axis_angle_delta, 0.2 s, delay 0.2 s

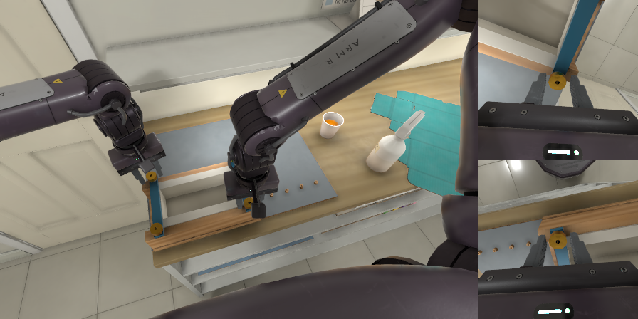R 365 -115 122, 0 0 -100, 9 100 0, 38. L 511 116 122, 0 0 -100, -28 96 0, 38. Base. Head -16 54. Camera 127 -20 652, 56 -16 -81, -28 -96 0

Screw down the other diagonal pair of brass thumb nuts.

right position: 0.0 -0.1 0.0; rotation: -0.21 0.69 -0.69 0.1; gripper: 0.3
left position: 0.0 -0.1 -0.1; rotation: 0.00 0.10 -0.99 0.6; gripper: 0.0
base: 0.0 0.0 0.0
